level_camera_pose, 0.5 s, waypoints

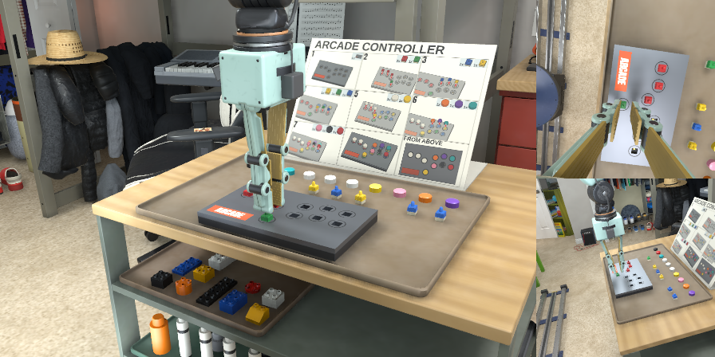R -12 345 815, 0 100 1, 56 -1 83, 22. Camera 418, -1 36 93, 100 4 0
R497586454500600501556499583022

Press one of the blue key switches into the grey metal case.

R528585485500600500564500576027
